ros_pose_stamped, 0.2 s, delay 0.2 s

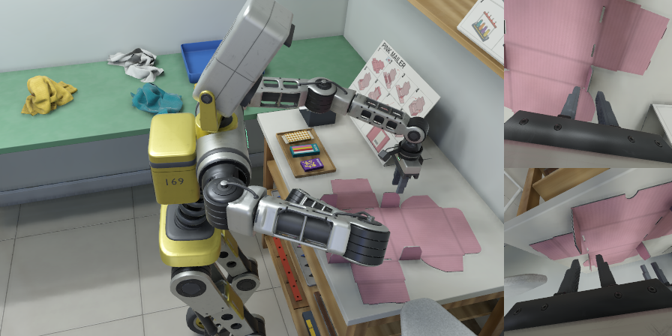R 374 -109 97, 68 1 -73, 1 100 2, 30. L 589 91 94, -5 -2 -100, 2 100 -2, 30. Base. Camera 33 -965 1121, 7 75 -66, 100 -9 0
right_pose: {position: {x: 0.3738, y: -0.1093, z: 0.0971}, orientation: {x: 0.010, y: 0.930, z: 0.008, w: 0.367}}
right_gripper: {position: 0.0300}
left_pose: {position: {x: 0.5892, y: 0.0908, z: 0.0936}, orientation: {x: -0.009, y: -1.000, z: 0.012, w: 0.026}}
left_gripper: {position: 0.0300}
base: {forward: 0.0000, left: 0.0000, turn_left: 0.000}

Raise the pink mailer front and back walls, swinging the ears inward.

right_pose: {position: {x: 0.3593, y: -0.1092, z: 0.0911}, orientation: {x: 0.010, y: 0.921, z: -0.004, w: 0.389}}
left_pose: {position: {x: 0.5933, y: 0.0945, z: 0.0920}, orientation: {x: -0.009, y: -1.000, z: 0.000, w: 0.027}}
base: {forward: 0.0000, left: 0.0001, turn_left: 0.000}
